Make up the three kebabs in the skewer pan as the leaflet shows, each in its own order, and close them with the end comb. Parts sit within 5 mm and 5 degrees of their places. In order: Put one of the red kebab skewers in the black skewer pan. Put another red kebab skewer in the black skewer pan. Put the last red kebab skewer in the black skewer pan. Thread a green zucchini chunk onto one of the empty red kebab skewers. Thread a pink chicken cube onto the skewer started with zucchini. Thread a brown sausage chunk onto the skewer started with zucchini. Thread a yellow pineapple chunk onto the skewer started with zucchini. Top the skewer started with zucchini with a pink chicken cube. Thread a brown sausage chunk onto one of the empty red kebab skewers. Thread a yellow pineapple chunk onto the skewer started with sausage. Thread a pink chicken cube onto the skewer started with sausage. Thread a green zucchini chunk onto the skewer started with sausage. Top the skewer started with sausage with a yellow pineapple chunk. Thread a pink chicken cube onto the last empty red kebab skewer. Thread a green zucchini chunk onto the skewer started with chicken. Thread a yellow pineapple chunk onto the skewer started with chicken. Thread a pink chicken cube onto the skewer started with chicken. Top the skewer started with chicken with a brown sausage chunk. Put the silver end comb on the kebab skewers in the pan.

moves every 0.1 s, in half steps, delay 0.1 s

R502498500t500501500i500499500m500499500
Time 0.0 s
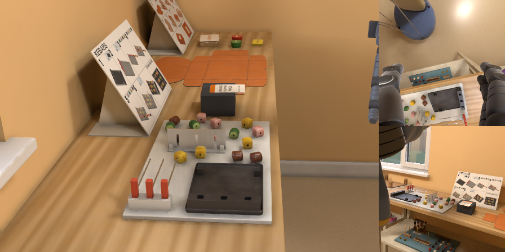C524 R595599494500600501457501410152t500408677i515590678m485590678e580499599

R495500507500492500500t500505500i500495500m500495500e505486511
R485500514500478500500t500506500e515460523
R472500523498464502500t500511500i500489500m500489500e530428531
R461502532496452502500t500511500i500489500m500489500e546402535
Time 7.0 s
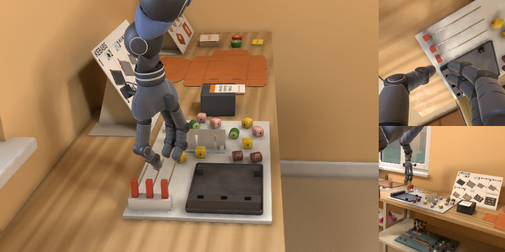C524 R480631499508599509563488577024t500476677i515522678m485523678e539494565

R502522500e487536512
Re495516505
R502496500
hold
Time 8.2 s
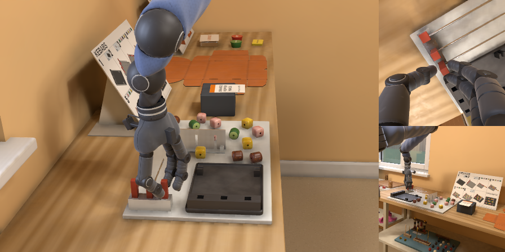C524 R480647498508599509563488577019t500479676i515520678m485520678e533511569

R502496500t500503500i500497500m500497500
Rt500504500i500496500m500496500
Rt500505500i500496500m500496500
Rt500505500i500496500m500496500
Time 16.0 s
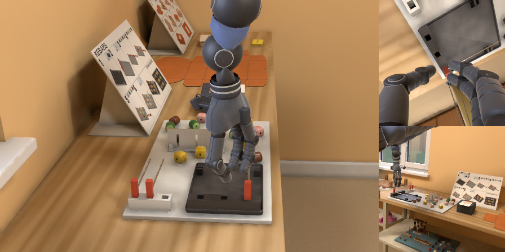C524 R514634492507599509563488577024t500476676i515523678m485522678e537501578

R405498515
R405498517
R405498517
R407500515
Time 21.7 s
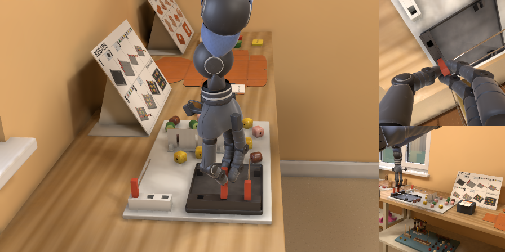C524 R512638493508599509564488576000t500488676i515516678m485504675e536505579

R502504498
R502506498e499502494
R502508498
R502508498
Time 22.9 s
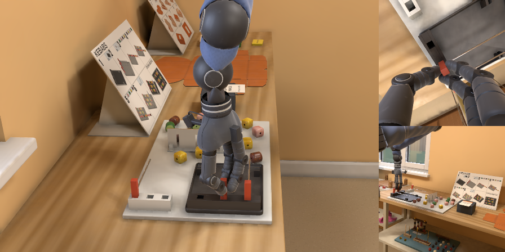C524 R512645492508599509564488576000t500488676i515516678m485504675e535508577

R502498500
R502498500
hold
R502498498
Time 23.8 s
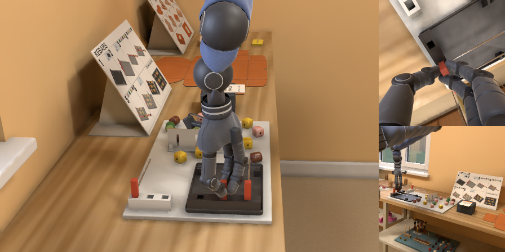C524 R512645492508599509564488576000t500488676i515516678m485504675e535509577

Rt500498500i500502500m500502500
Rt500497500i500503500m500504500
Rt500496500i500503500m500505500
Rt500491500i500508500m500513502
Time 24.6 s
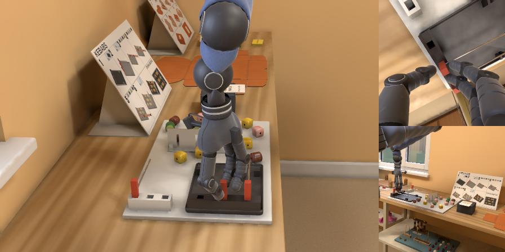C524 R512645492508599509564488576022t500477677i515524678m485520677e535509577

R502486500
R502466500
R486452502
R462448506
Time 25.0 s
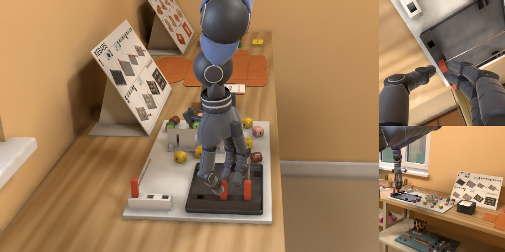C524 R512641492508599509564488576023t500476677i515523678m485522678e535507577

R437458509
R421478513
R413492514502498500500
R409498515
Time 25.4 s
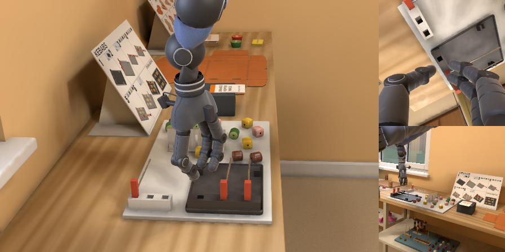C524 R497634495508599509564488576023t500476677i515523678m485522678e537502576

R411498512
R411498514
R415500514
R419506515500498502500
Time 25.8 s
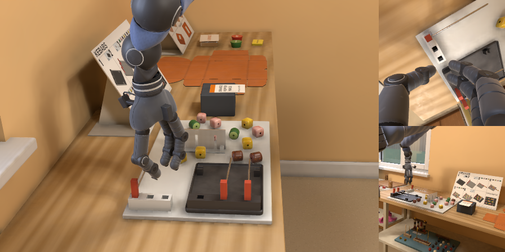C524 R476634498509599509563487576023t500476677i515523678m485522678e535505569

R435512512
R457518507
R478516505500500504500
hold
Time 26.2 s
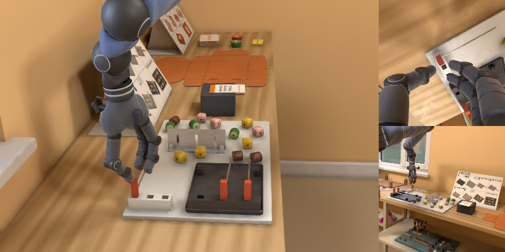C524 R463637500509599509563487577023t500476677i515523678m485522678e533510561

hold
hold
hold
hold
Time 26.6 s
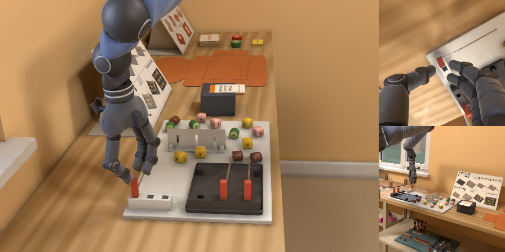C524 R463638500507599509563488577023t500476677i515523678m485522678e533510562

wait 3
R502518500
R502536500500502500500t500502500i500497500m500498500e493524491
R502542498t500503499i500499500m500499500e493528491
R502532498t500502500i500498500
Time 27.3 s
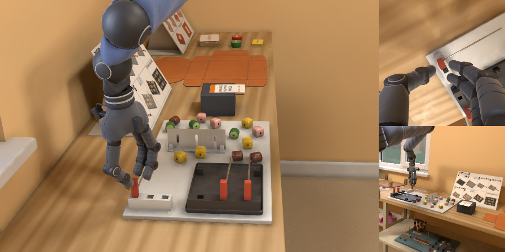C524 R463642500508599509563488577023t500477677i515522678m485521678e532512561

R502516498t500503499m500499500
Rt500500501
Rt500502500i500498500m500498500
R504498502
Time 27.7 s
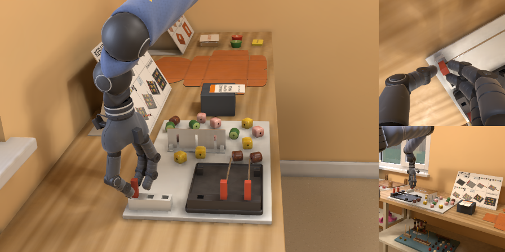C524 R463647500508599509563488576018t500480676i515521678m485520678e532515560

Rt500505500i500496500m500496500
R502498500i500496500
Rt500504500i500496500m500496500
Rt500505500i500496500m500496500
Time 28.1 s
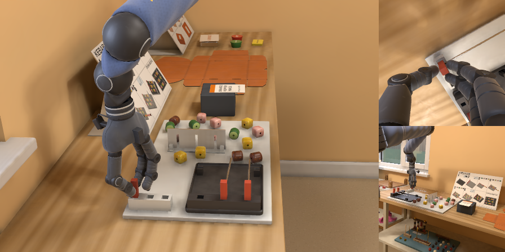C524 R463647500508599509563488576012t500483676i515517678m485517678e532515560

Ri500496500m500496500
Rt500499500i500501500m500496500
Rm500496501
Rm500496501
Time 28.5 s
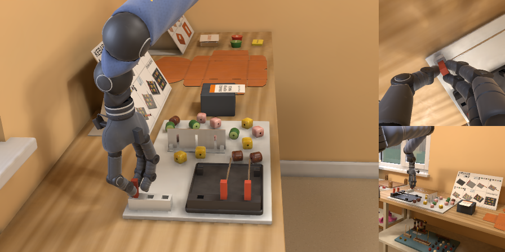C524 R463647500508599509563488576006t500486677i515516678m485513678e532515560

Rm500495500
Rt500503499i500498499m500499499
Rt500507498i500495499m500497498
Rt500505500i500495500m500498500
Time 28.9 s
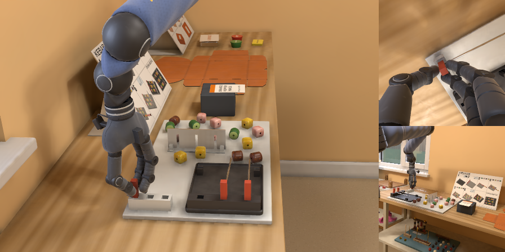C524 R463647500508599509563488576006t500484676i515517678m485508678e532515560

Rt500501500i500499500m500499500
Rt500503498i500496498m500497499
Rt500507496i500493496m500495497
R502494500m500495498
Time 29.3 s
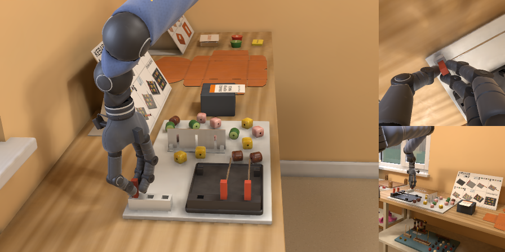C524 R463647500508599509563488576003t500486676i515516678m485507677e532515560

R502476500t500507497i500492497m500496498
R506454499
R522440497t500506498
R540440493m500498500
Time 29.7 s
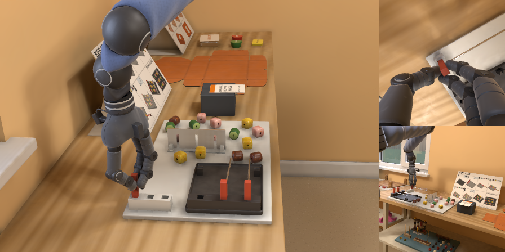C524 R463642500508599509563488576000t500488675i515516677m485502675e532512561

R563462491
R579486487
R585498486
R587498486
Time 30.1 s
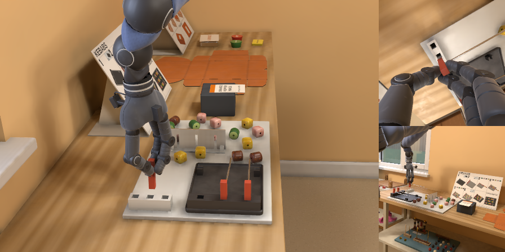C524 R476634498507599509563488576000t500488675i515516678m485502676e535505568

R587498484500502498500
R583500484
R563506489
R543512491
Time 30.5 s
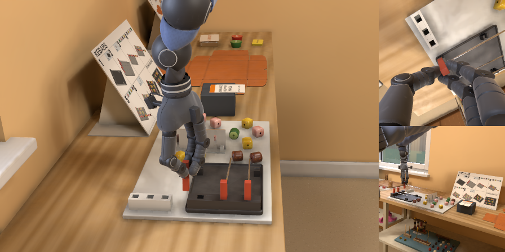C524 R494634495507599509564489576000t500488675i515516678m485502676e536503575

R522510495
hold
hold
hold
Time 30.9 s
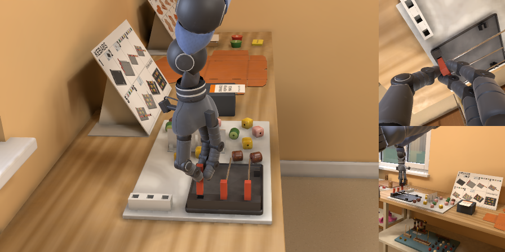C524 R499636494507599509564488576000t500488675i515516678m485502676e536504576

hold
R504502500500498500500
R504506500
R502508500
R502506500
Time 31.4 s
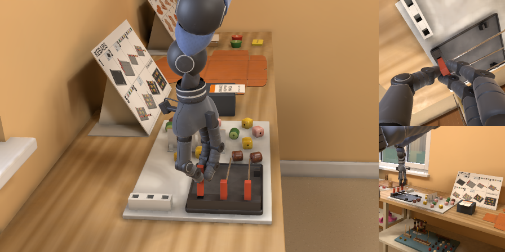C524 R500637494508599509563488576000t500488675i515516678m485502676e536505576

R502504498i500491497
R502502498
R502504500
R502506500
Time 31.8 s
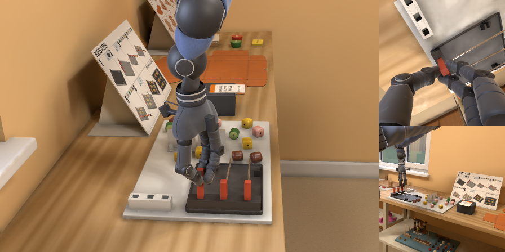C524 R500639494508599509563488576000t500488676i515516678m485502676e535506576

R502508498
R502508498
R502508500
R500508500
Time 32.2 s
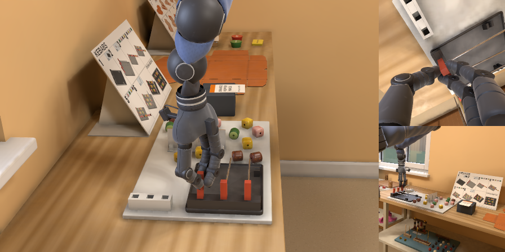C524 R500641494508599509563488576000t500488676i515516678m485502676e535507575

R500510498
R502510498
R502510500
R500508500
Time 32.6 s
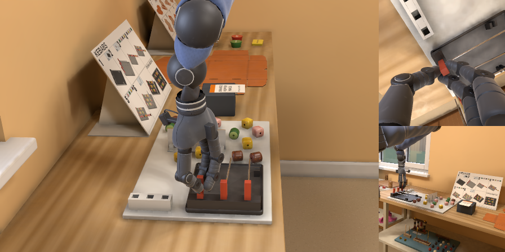C524 R499644494508599509563488576000t500488676i515516678m485502676e534509575

R500508498
hold
hold
hold
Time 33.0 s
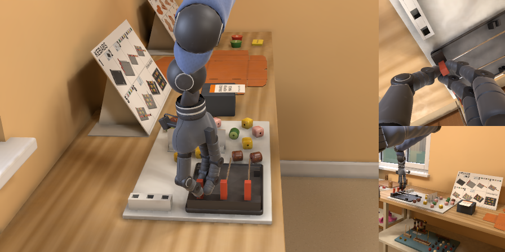C524 R499646494508599509563488576000t500488676i515516678m485502676e534510575

Rt500504499i500493498
R502498500t500501500i500498500m500499500
Rt500499500i500501500m500501500
Rt500498500i500502500m500503500
Rt500497500i500504500m500504500
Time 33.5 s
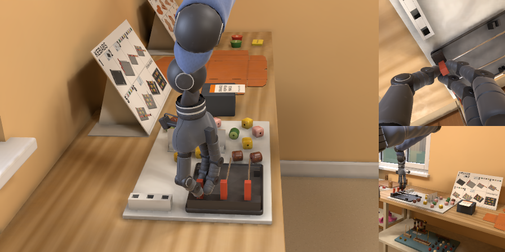C524 R499645494508599509563488576000t500487676i515517678m485502676e534510575

Rt500495500i500505500m500506501
Rt500491500i500509500m500516501
Ri500505500m500516501
Ri500501500m500513501
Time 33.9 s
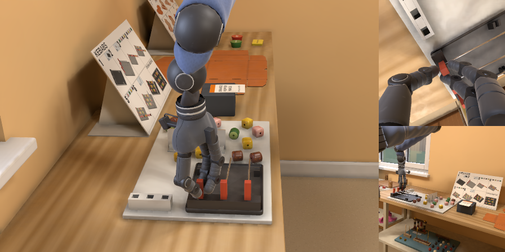C524 R499646494508599509563488576011t500482676i515522678m485509677e534510575

Ri500498500
R502492500t500499500m500503501
R502474502500502500500m500502501e506480501
R505452507500508500500t500497500i500501500m500503500e511468511
